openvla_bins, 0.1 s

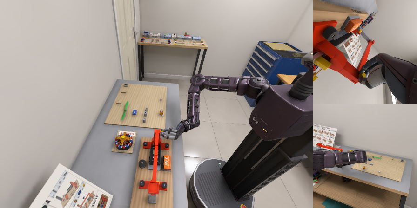R 34 150 755, -99 -14 -8, -2 59 -81, 7, tips 13 28 104, 20 47 105, 5 48 105, -8 33 51, -18 33 46. Base. Camera 1614, 4 -75 -66

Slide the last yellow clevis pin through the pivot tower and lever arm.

128 128 128 128 128 128 0 128 129 128 128 128 128 128 128 128 128 128 127 128 129 127 128 128 128
